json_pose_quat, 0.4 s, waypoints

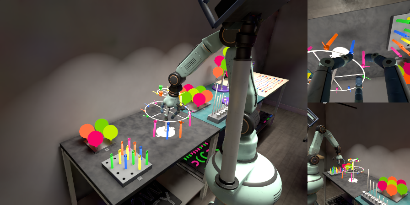R 382 45 1021, 16 0 -99, 61 79 10, 56, tips 0 -25 147, 21 12 146, -51 30 147. Base. Camera -279 831 1579, 64 -64 -42, -69 -72 4
{"arm": {"position": [0.382, 0.045, 1.021], "rotation": [0.079, 0.327, 0.942, 0.025], "gripper": 0.056, "thumb": [0.000, -0.025, 0.147], "index": [0.021, 0.012, 0.146], "middle": [-0.051, 0.030, 0.147]}, "base": [0.000, 0.000, 0.000]}

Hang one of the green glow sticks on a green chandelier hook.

{"arm": {"position": [0.408, 0.192, 1.002], "rotation": [0.091, 0.280, 0.955, 0.034], "gripper": 0.057, "thumb": [0.000, -0.024, 0.147], "index": [0.021, 0.012, 0.147], "middle": [-0.052, 0.030, 0.147]}}
